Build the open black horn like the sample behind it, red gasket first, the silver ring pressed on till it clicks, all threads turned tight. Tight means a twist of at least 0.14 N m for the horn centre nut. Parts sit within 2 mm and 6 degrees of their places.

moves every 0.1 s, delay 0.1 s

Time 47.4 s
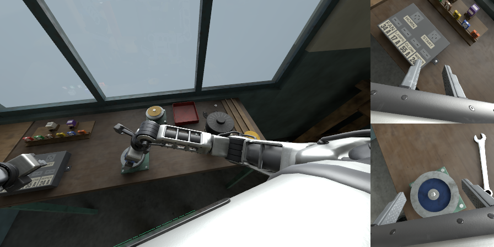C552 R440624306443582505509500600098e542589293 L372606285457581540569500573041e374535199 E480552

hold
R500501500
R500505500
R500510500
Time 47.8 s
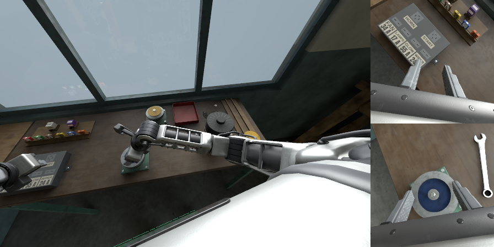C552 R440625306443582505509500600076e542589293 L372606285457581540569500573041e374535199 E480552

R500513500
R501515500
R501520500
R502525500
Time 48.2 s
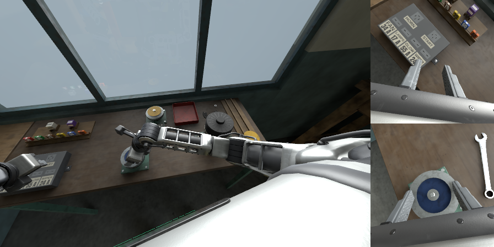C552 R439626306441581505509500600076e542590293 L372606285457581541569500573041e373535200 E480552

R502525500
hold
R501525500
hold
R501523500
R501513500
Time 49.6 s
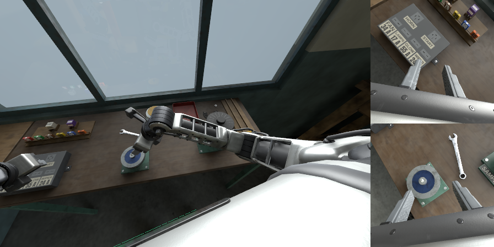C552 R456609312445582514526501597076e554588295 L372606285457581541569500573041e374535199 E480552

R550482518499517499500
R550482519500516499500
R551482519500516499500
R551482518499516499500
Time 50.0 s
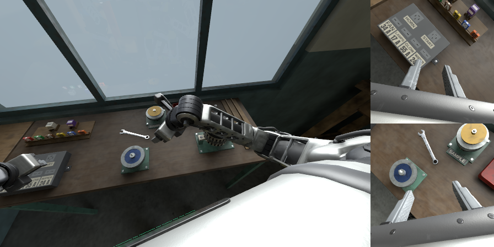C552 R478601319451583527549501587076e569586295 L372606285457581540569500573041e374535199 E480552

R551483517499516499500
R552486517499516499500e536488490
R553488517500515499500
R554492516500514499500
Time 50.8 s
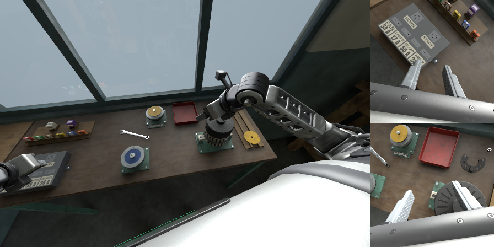C552 R523591333467584543581502558076e604570284 L372607285457581540569500573041e374535199 E480552

R553500508500511499500e526481464
R554500504500512499500e515498457
R556501500500513499500
R557502496499514499500
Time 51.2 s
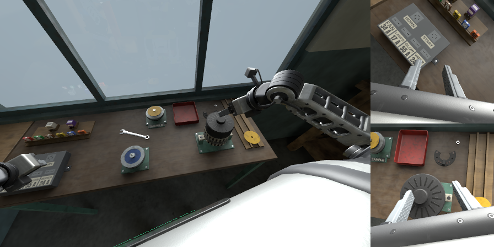C552 R546590337475584547590502544076e615562268 L372606285457581540569500573041e374535199 E480552

R557505493499514499504
R555514491499515499500
R550524490499515499509
R539537492500514499500
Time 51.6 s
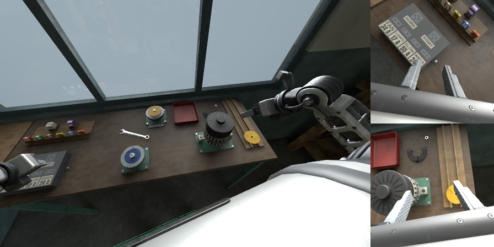C552 R570593334486585551597502525080e614568248 L372606285457581541569500573041e374535199 E480552

R528547495500512499506
R518550498499510499500
R513547499499508499500
R507541502500505499500
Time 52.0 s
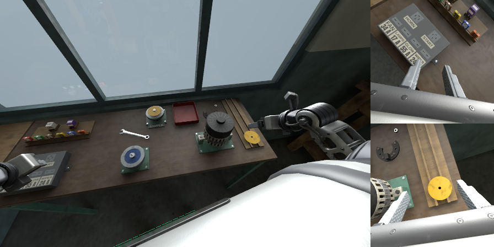C552 R583608332495585552600501509093e607574235 L372606285457581540569500573041e374535199 E480552

R503536504500503500500
R501530506500501500500
R500525505
R500515503
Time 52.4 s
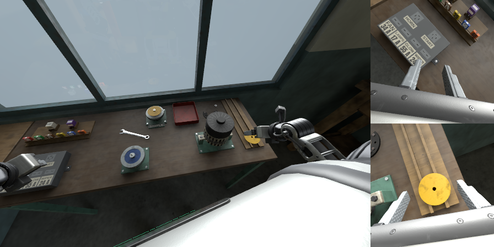C552 R586627333499586551600500502093e603579235 L372606285457581540569500573041e374535199 E480552

Re501499501
hold
hold
R500504503
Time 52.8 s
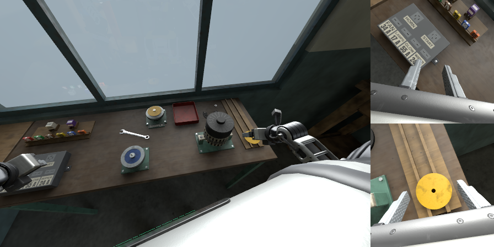C552 R586631334499586552600500502093e602579236 L372606285457581540569500573041e374535199 E480552

R500509505
R500510504
R500509501
R500506501
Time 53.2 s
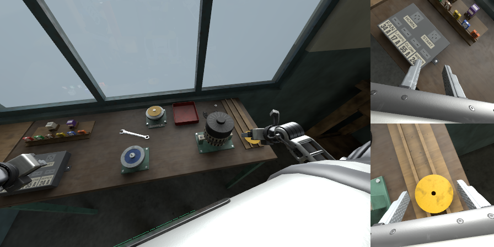C552 R586633336499586552600500502093e602580237 L372606285457581540569500573041e374535199 E480552

hold
R500500500
hold
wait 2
R500500500500500500481
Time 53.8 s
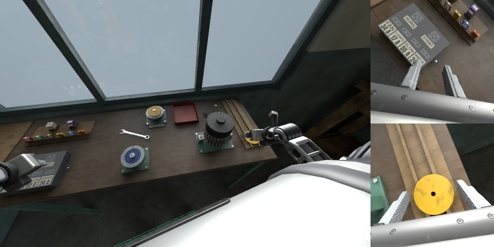C552 R586635336499586552600500502093e601581237 L372606285457581540569500573041e374535199 E480552

hold
hold
hold
R500493500
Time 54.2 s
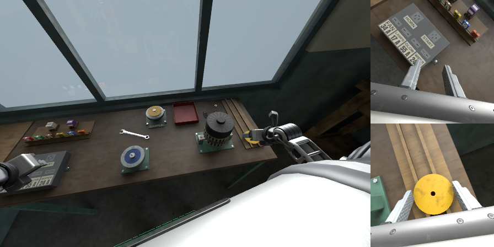C552 R586635336499586552600500502076e601581237 L372606285457581540569500573041e374535199 E480552

R500481500
R499467501
R496455501500499500500
R490448503500497500500
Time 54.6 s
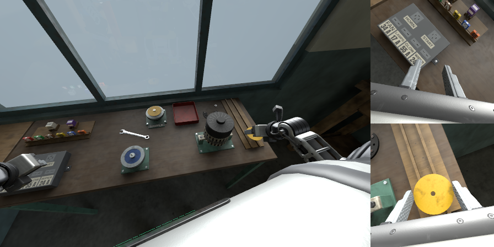C552 R585625336499586552600500502076e603579237 L372606285457581540569500573041e374535199 E480552

R482448506500495500500
R475451509500494500500
R472453510500493500500
R468455509500492500500
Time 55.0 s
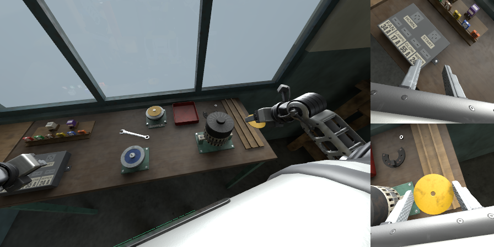C552 R577603339495586551600500510076e608575245 L372606285457581540569500573041e374535199 E480552

R462459508500490500500e511482544
R455468505500488500500e509479545
R449478502500485501500
R445488498500484501500
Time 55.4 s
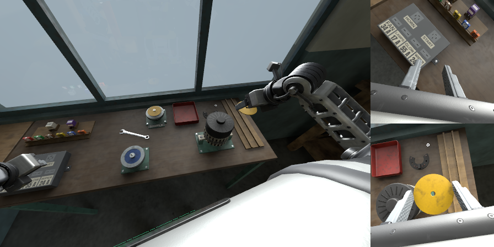C552 R559587341487586550597499526076e613568263 L372606285457581540569500573041e374535199 E480552

R443495495500484500500
R443499492500484500500e483501538
R442500489500483501500e472517534
R441501486500483501500e464525531
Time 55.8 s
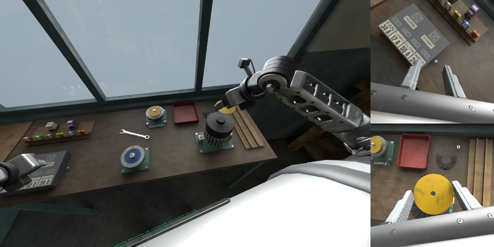C552 R536585339476586545588499548076e610563281 L372606285457581540569500573041e374535199 E480552

R443503484500483501500
R444505483500484501500
R445509483500484501500
R447513482500484500500
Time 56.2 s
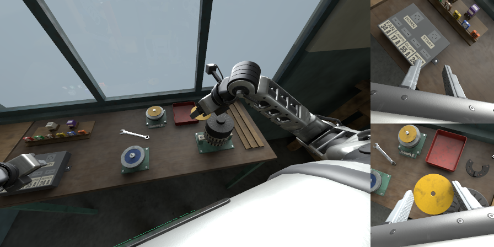C552 R511587332465586538574500568076e594573293 L372606285457581540569500573041e374535199 E480552

R448517482500484500500
R449519481500485501500
R450520481500485501500
R451521481500485500500
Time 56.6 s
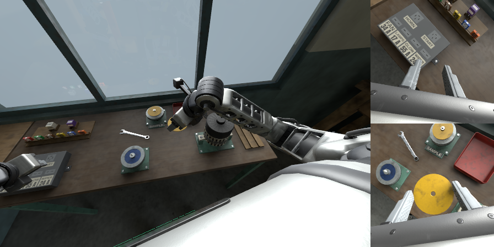C552 R488594324457586529556500583076e577580298 L372607285457581540569500573041e374535199 E480552

R451521481500485500500
R451521481500485501500
R451521481499485501500
R451521482500485500500e462507497
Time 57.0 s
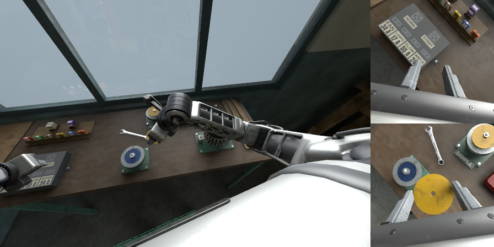C552 R467604316452586519536500593076e561584300 L372607285457581540569500573041e374535199 E480552

R451521482500485500500
R454521482500486501500
R459521484499488501500
R471521489499491500500
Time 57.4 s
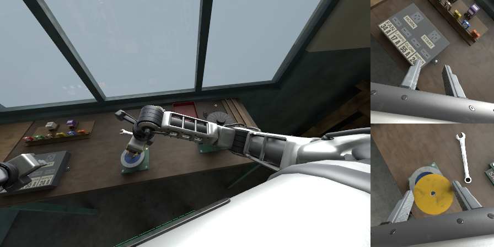C552 R446613308449586508515499599076e545586299 L372606285457581540569500573041e374535199 E480552

R484521495
R495517498500499501500
hold
hold
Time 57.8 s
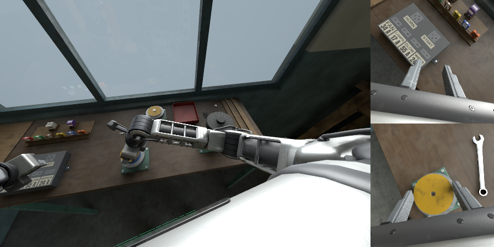C552 R440620306449586505509500600076e539586297 L372606285457581540569500573041e374535199 E480552

R500500501
hold
hold
R500502500
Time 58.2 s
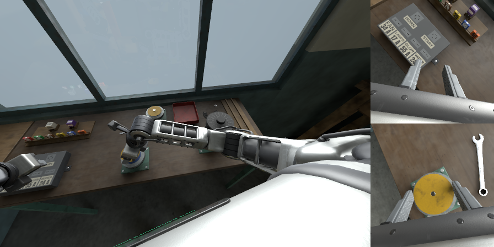C552 R440620306449586505509500600076e539586297 L372606285457581540569500573041e374535199 E480552

R501505500
R501507500
R501507500
R500508500
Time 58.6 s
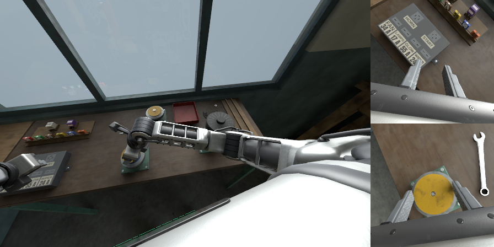C552 R440623306449586505509500600076e540587296 L372606285457581540569500573041e374535199 E480552

R500508500
hold
R500501500
hold
hold
R500500500500500500514
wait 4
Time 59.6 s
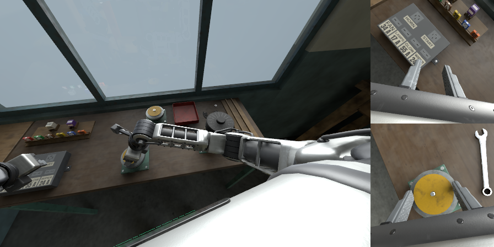C552 R440625306448586505509500600076e540587295 L372606285457581540569500573041e374535199 E480552

hold
hold
hold
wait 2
R500488500
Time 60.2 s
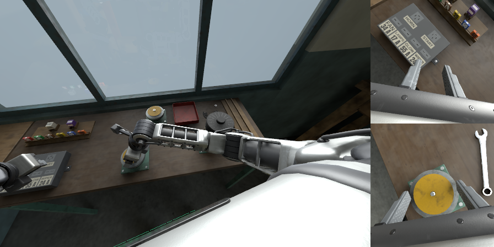C552 R440625306448586505509500600090e540587295 L372606285457581540569500573041e374535199 E480552

R502476503500501500500
R512473515500506500500
R524479528499511499500
R533488539499515499500
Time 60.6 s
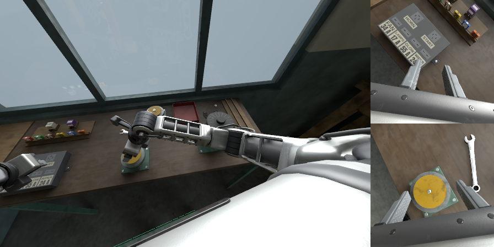C552 R444616310449586508515500599090e541586298 L372606285457581540569500573041e374535199 E480552

R536497543499517499500e526500502
R538502544500518499500
R538503544500519499500
R538502544500519500500
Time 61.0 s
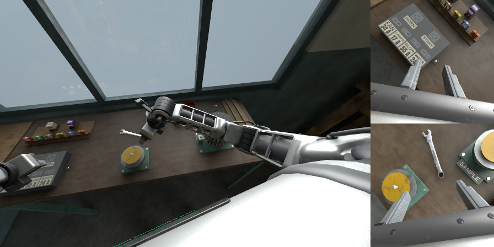C552 R460615328454586519539501592090e552585300 L372606285457581540569500573041e374535199 E480552

R538502544499518500500
R538502544499518499500
R538502544499518499500
R539502543500518499500
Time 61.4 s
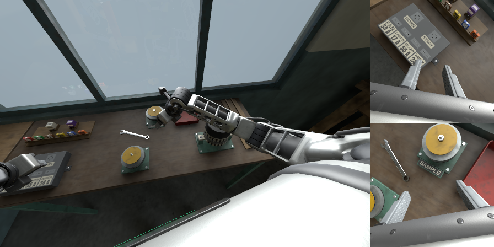C552 R476616347461587530563502578090e561583301 L372606285457581540569500573041e374535199 E480552

R541502542500518499500
R542501541500519499500
R543501539500519499500
R543502538500518499500
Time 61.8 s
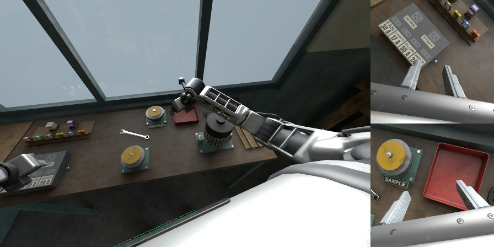C552 R494616365471588539582501557090e567580302 L372606285457581540569500573041e374535199 E480552

R544502538499518500500
R545502537499518500500e504495504
R545502536500518499495
R545501535500519499500
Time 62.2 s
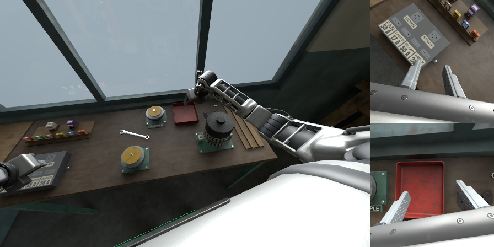C552 R513617381483588543594502533086e571578304 L372606285457581540569500573041e374535199 E480552

R547501534500519499476
R551502528499518499500
R552502521499517499472
R548507514500514499500
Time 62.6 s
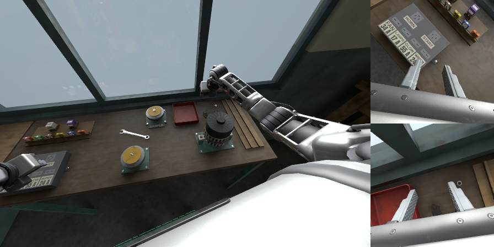C552 R535618395496589545600501506046e572574307 L372606285457581540569500573041e374535199 E480552

R541513508500511499497e513495499
R527523503500508500500e508498499
R512529502e498503498
R503530500
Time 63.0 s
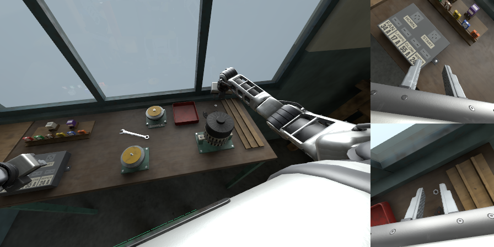C552 R549623398503589545600500492030e576572307 L372606285457581540569500573041e374535199 E480552

R500525500500500499500
R500515499
hold
hold
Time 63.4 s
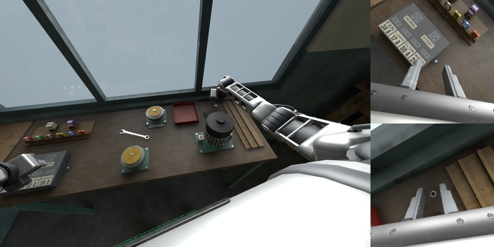C552 R550634398504589545600500491030e573574306 L372606285457581540569500573041e374535199 E480552

R500500500
R500501500
R499505499
R498509499
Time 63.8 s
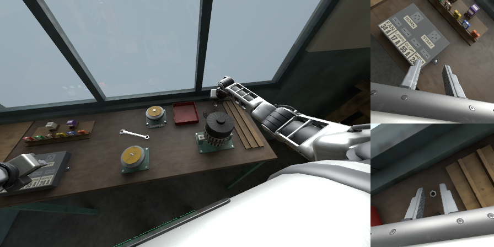C552 R550634398504589545600500491030e573574306 L372606285457581540569500573041e374535199 E480552

R498512499
R499510500
R500506500
hold
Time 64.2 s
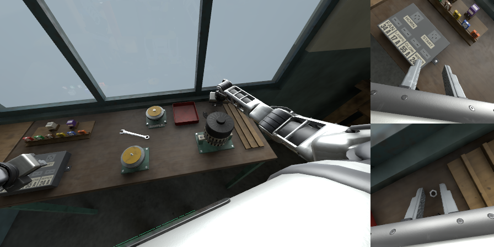C552 R549639398504589545600500491030e571575306 L372606285457581540569500573041e374535199 E480552

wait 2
R500500500500499500470
hold
R500500499500500500500
hold
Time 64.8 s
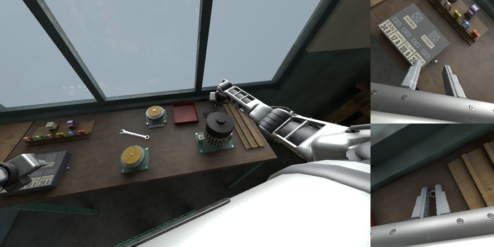C552 R549639398504589545600500492012e571575306 L372606285457581540569500573041e374535199 E480552

R500494500
R500483501
R500468501
R500455500
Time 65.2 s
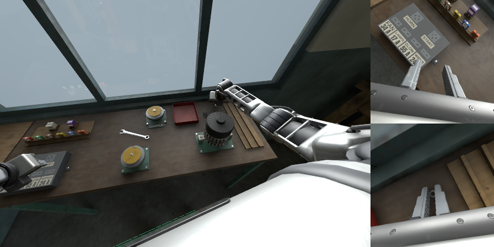C552 R549636397504589545600500492012e573574306 L372606285457581540569500573041e374535199 E480552

R493453494500497500500
R481459484500492500500
R470469474499488500500
R464480468499485500500
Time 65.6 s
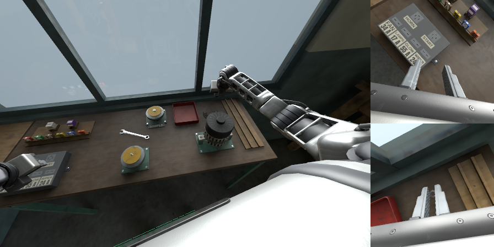C552 R545617394502589546600500497012e580571306 L372606285457581540569500573041e374535199 E480552

R460487466500483501500
R459488465500483501500e502507494
R458488464499483500500
R458489464499482500500
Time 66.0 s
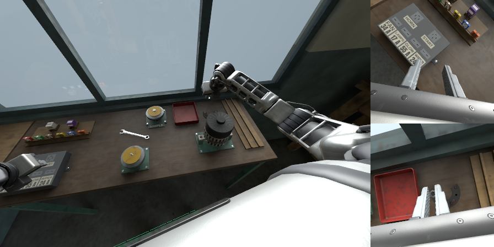C552 R529609380491589545598500520012e583572303 L372606285457581540569500573041e374535199 E480552

R458490464500482500500
R459492464500483500500
R459495464500483500500
R458497464499482501500
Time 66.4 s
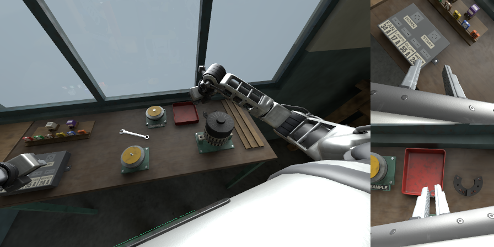C552 R511605364480589541589499545012e580574303 L372606285457581540569500573041e374535199 E480552

R458500463499482500500
R458500463500483500500
R458501463500483500500
R459502463500482500500
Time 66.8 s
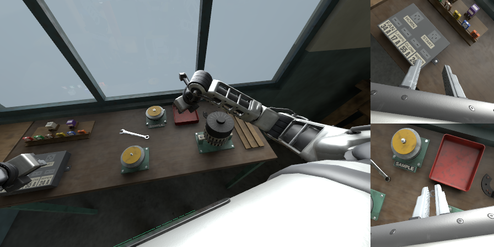C552 R493604348470589534574500567012e573576304 L372606285457581540569500573041e374535199 E480552

R459505463500482501500
R459507463500483501500
R459509463500483500500
R460510463500483500500e471508495
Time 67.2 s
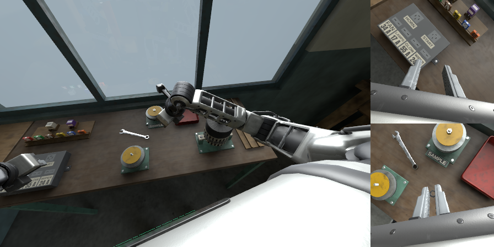C552 R475606332462589525554500584012e563579304 L372606285457581540569500573041e374535199 E480552

R460511463499483500500
R460511462499483500500
R462511464500483500500
R465512467500485501500
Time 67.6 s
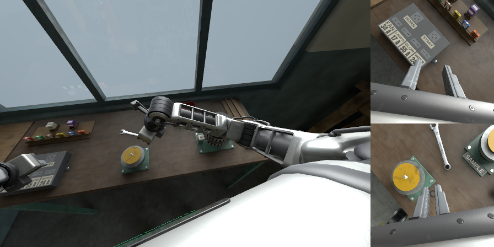C552 R457611316457589514531500595012e550583303 L372607285457581540569500573041e374535199 E480552

R474514475500488501500
R485516485500493500500
R494514494500497500500
R498507498
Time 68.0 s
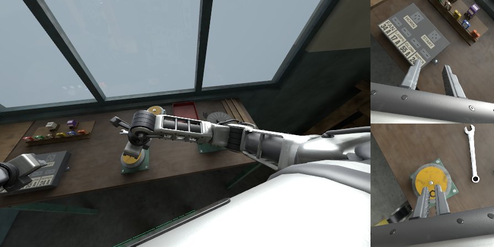C552 R446617305455589507514500599012e541584301 L372607285457581540569500573041e374535199 E480552

hold
hold
R493501501
R486503502
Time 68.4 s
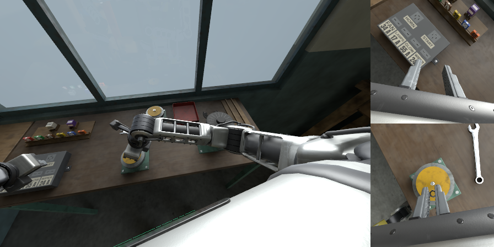C552 R445619305455589506513500599012e541584300 L372607285457581540569500573041e374535199 E480552

R487505502
R492506501500499500500
R497505501500492500500
R499503500500485500500
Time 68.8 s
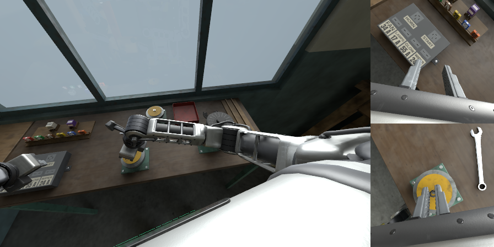C552 R441621306455589506513500599012e537584300 L372607285457581540569500573041e374535199 E480552

R500501499500482500500
R500501499500481500500
R500501499500481500500
R500501499500481501500
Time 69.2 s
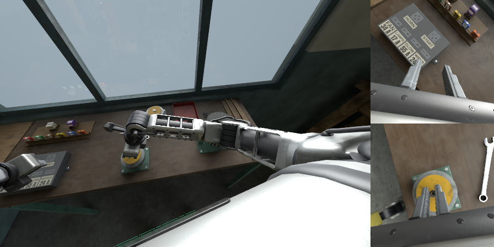C552 R440622305455589495488500599012e537581303 L372607285457581540569500573041e374535199 E480552

R501501499500481500500e496495504
R501502499500482500500
R500501499499488500500
hold
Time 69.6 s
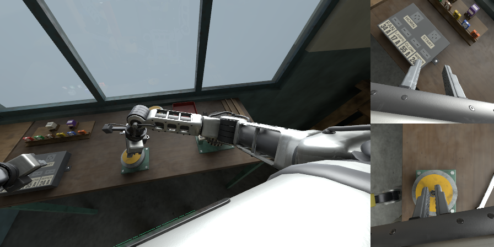C552 R441622305458589484464500593012e535578305 L372607285457581540569500573041e374535199 E480552

hold
hold
R500502500
R500505500501500500512
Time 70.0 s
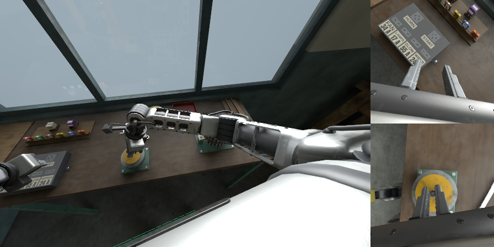C552 R441622305459589480457500590012e535578305 L372606285457581540569500573041e374535199 E480552

hold
hold
hold
hold
R501500501501500497500
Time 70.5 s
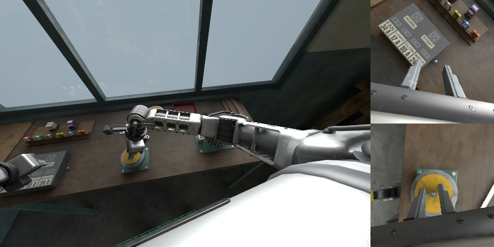C552 R441624305459589481457500590024e535578305 L372606285457581540569500573041e374535199 E480552

R501501501503500494500
R501501500505500490500
R502502500506500487500
R501501501507500485500
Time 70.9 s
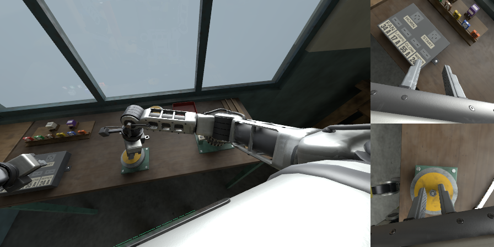C552 R441624305469594486457500590024e531576305 L372606285457581540569500573041e374535199 E480552

R502501501507500485500
R502500501507500486500
R502500501506500486500
R501500501505500489500
